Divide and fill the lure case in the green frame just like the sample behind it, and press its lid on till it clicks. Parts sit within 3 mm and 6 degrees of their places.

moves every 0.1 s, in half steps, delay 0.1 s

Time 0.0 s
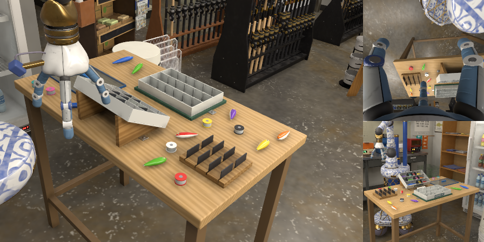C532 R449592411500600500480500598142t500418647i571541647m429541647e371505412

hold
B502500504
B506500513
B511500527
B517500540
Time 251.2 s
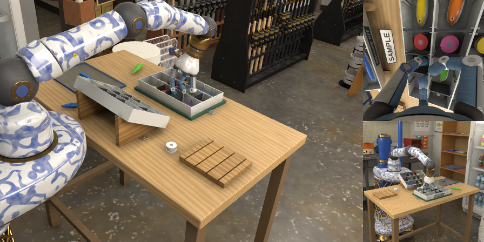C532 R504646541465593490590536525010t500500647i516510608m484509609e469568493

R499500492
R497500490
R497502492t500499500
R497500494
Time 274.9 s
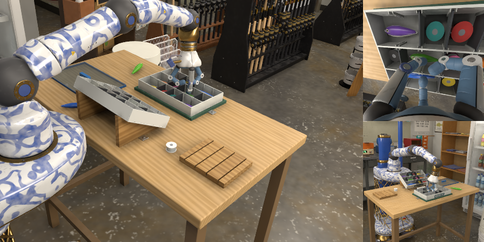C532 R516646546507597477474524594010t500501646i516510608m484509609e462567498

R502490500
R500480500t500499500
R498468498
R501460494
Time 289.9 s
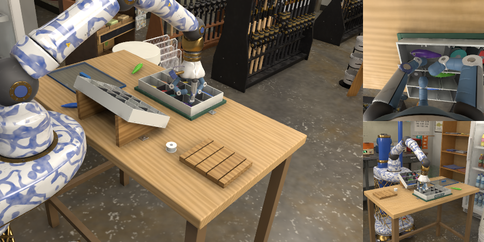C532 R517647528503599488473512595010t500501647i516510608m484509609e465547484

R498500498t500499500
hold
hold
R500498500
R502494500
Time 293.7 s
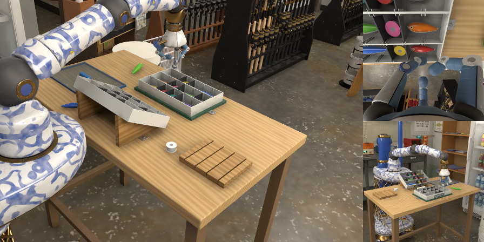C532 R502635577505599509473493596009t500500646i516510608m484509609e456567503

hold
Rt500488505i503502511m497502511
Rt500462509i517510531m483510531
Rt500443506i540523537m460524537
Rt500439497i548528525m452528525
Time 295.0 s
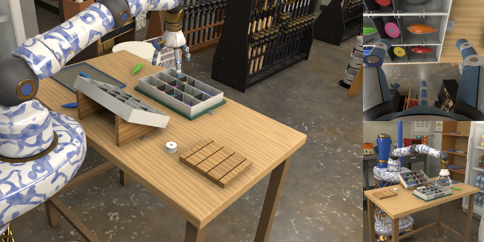C532 R499636577506599509476493597132t500427647i564537647m435538647e453560502

R395498498499532506500t500506500i490494500m509495500
R381498498497540508500t500504500i490494500m509495500
R377498497497544506500t500504500i490494500m509495500
R375500499497548506500t500506500i490494500m509495500
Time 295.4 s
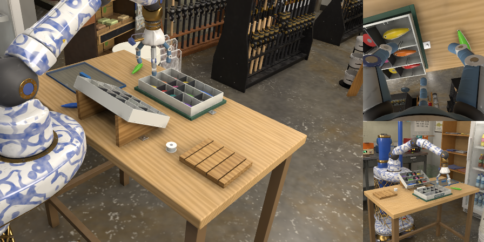C532 R476635577505600507500493600108t500436647i552530647m447531647e441546501

R375500497497552508500t500507500i490494500m509494500
R375500497495554507500t500508500i490494500m509494500
R375498497495552507500t500508500i490494500m510494500
R375498497495550505500t500508500i489494500m510494500
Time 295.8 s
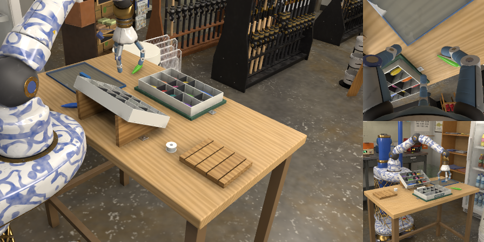C532 R446635576502600503542496591081t500446647i538522647m459523647e427540502

R377500497497546504500t500508500i489494500m511494500
R385502498497538504500t500509500i489494500m511494500
R401506499497528504500t500512500i489494500m511494500
R434518497497518504500t500512500i495497500m512494500
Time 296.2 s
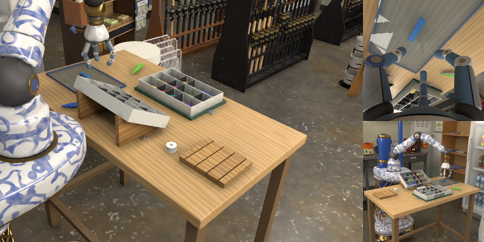C532 R422636576501600501566499575054t500457647i525515647m472516647e414538502

R464526497498510502500t500513500i495497500m506497500
R486520500t500513499m505497499
R496508501500502500500t500502499i497498499m504497499
Rt500506498i489494496m511493496
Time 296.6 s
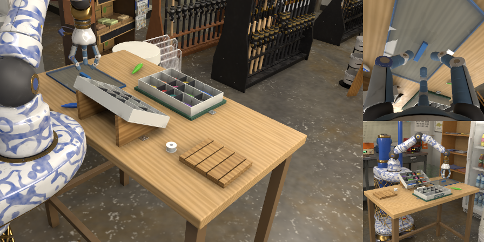C532 R417640576500600500570500572035t500472646i521512647m479512647e411539504

Rt500505500i499499500m501499500
Rt500504501m498501501
Rt500503501
hold
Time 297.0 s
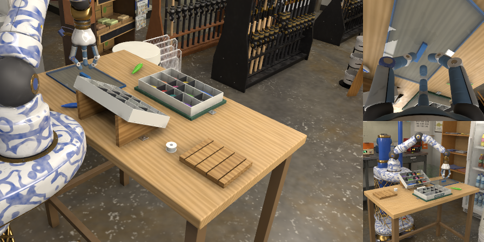C532 R417640576500600500570500572029t500476647i519511647m481511647e411539504

Ri501501500
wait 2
R496506497500498500500
R494516497
R494526497500498500500
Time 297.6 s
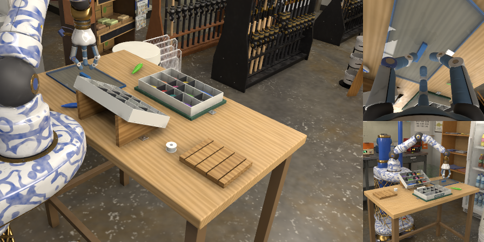C532 R417641576500600500569500572030t500477647i520511647m480511647e411540504

R496532497
R498532500
R500528500
R500518500
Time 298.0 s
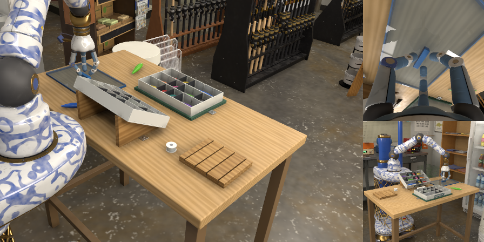C532 R416648575500600500569500573030t500477647i520512647m480511647e411543506

R500510498
hold
hold
hold
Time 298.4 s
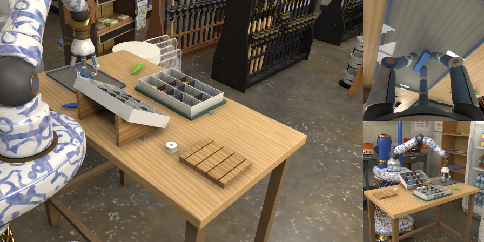C532 R416649575500600500569500573029t500477647i520511647m480511647e411543506

Rt500505500i496497500m505497500
hold
Rt500505500i496497500m505497500
R500500500t500503500i495498500m505497500
Rt500500499i499500500m506497500
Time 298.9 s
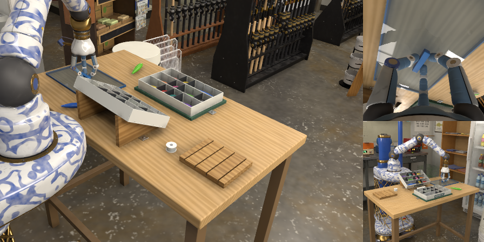C532 R416649575500600500569500573021t500481647i516509647m485509648e411543506

Rt500500499m506496499
Rm507496498
Rm507496499
Rt500501500m506496499
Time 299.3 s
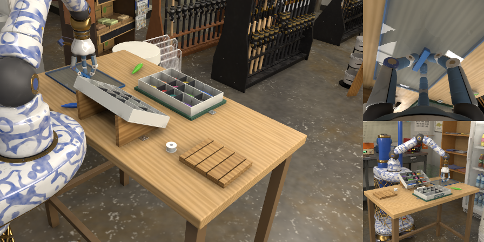C532 R416649575500600500569500573018t500480647i516509647m490507648e411543506

Rm506496499
Rt500502499i498499499m503497498
Rt500510496i488493494m512492492
Rt500518491i479488487m521487484
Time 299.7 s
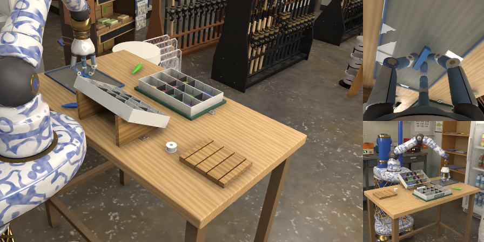C532 R416649575500600500569500573014t500480647i512508645m492506647e411543506

Rt500523488i477486483m526483478
Ri483488487m523483480
Ri484488488m522483481
R500494500
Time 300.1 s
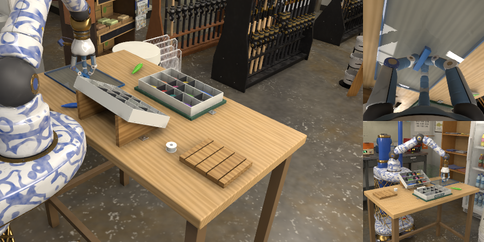C532 R416650575500600500569500573007t500482646i507506643m496506645e411543506

R500488500
R500478500m521482481
R500466500
R500454500i482488487m520482482
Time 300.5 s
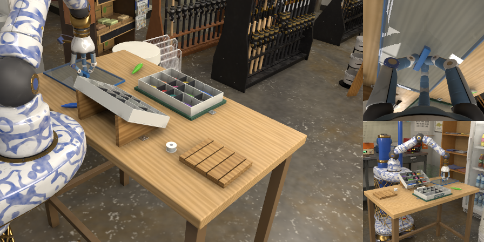C532 R416644575500600500569500573007t500482646i508506643m496506645e411541505

R500446500
R500448498
R500454498
R500466500m519481483
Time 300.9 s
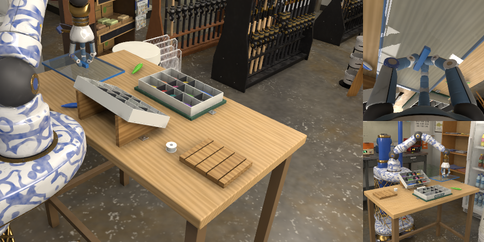C532 R416635575500600500569500573007t500482646i507505643m496506645e411537502

R500478500
R500490500
hold
hold
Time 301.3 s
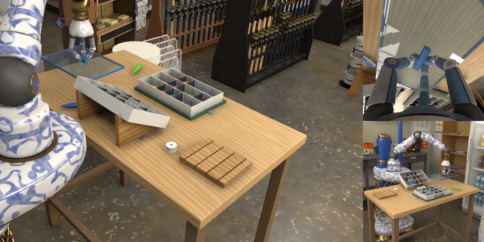C532 R416632575500600500569500573007t500481646i507505643m496506646e411536501

R508482497
R523464495
R548462488
R571470484i482488486m518480483
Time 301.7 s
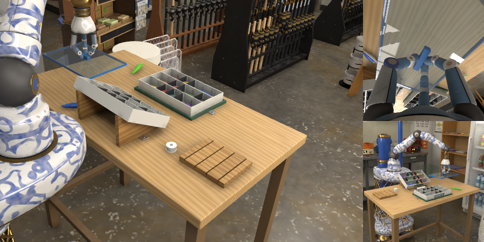C532 R423626574500600500569500573007t500481646i507505643m496505646e413533499

R590482480
R598492479
R602498478
R602500478
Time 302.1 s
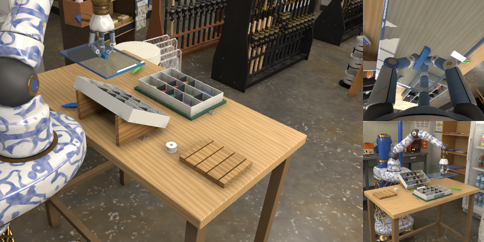C532 R441624570500600500569500573007t500481646i507505643m496505646e422532496

R600500477
R600500477
R602498478
R602498478i483487485m517480483
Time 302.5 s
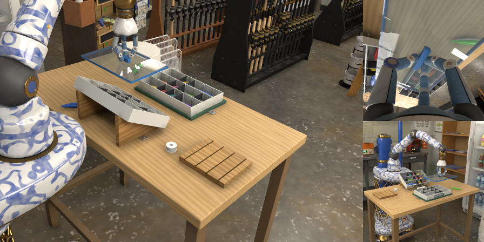C532 R462625565500600500569500573007t500481646i507505643m496505646e432533495

R600498477
R600500477
R600500475
R600502477500502500500
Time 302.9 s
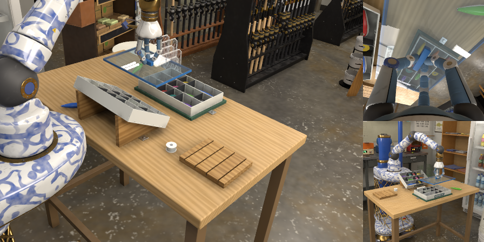C532 R486625559500600500569500573007t500481646i507505643m496505646e442538494

R600508477
R596518479t500522488i483487486m516479484
R581532481
R564544487
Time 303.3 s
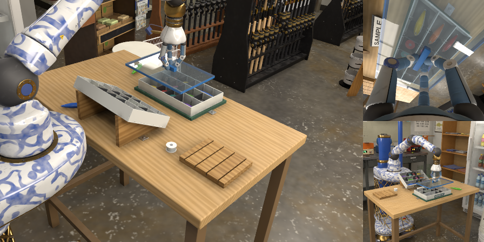C532 R504629555499600500569501572007t500481646i507505643m495505646e454547494

R537544493
R517538496
R504520499
R500506500
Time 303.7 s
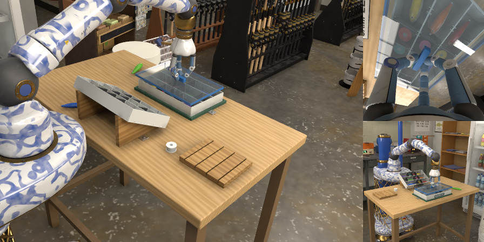C532 R509637554499600500569501572007t500481646i507505643m495505646e457553495

R498500500502500498500
hold
hold
R506496501494502501500m515480485
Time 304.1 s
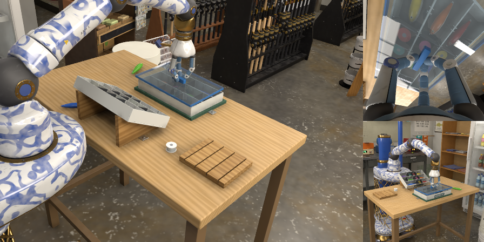C532 R509637554500600501569500572007t500481646i507505643m495505646e457552495

R510494499490504503500
R508496501490504501500
R502500500492502501500
R500506502494500501500
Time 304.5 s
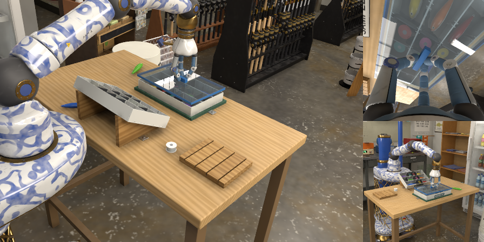C532 R510636554499600494571505570007t500481646i507505643m495505646e458558498

R500508502496500501500
R500508500
R500504498
R501502494
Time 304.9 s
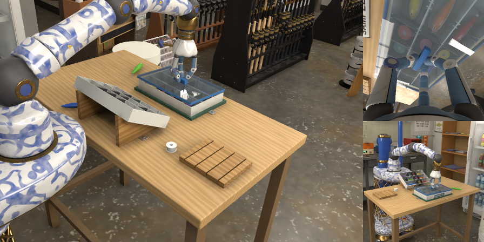C532 R510638554498600492571507570007t500481646i507505643m495505646e459561499

R499500494i484487486m514479485
R499502494502500500500
R501502496504500499500
R501504496506500499500
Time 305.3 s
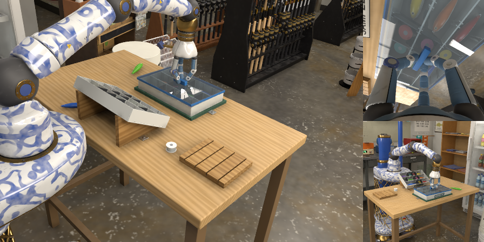C532 R510639553499600494571505570007t500481646i507505643m495505646e459558498

R498506498506500499500
R500506500
R500506500502500500500
Rm513479486
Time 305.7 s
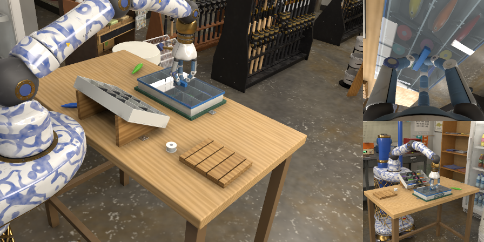C532 R510640553499600496571503571007t500481646i506505643m495505646e458556497

hold
hold
R500506500
R500512500
R500516500i485486487
